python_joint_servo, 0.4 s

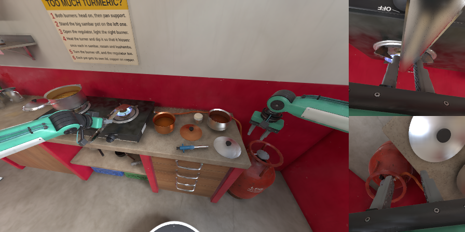R joints 110 73 -113 112 91 -82 76, 517 -418 917, 5 -2 -100, 61 79 2, 45. L joints 83 77 -92 119 53 -41 44, 618 359 934, 74 -20 -64, 26 97 -1, 25. Torso joints 567. Base. Head -1 40. Camera 139 -2 1368, 76 -1 -65, -2 -100 0
right.servo_j([1.915, 1.267, -1.977, 1.958, 1.590, -1.433, 1.334])
right.gripper.move(0.045)
left.servo_j([1.453, 1.346, -1.603, 2.083, 0.917, -0.720, 0.766])
left.gripper.move(0.025)
torso.move(0.567)
base.move(0.000, 0.000, 0.000)
head.move(-0.018, 0.698)

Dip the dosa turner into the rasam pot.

right.servo_j([1.960, 1.413, -2.009, 1.835, 1.573, -1.446, 0.803])
left.servo_j([1.449, 1.348, -1.602, 2.085, 0.903, -0.714, 0.774])
left.gripper.move(0.000)
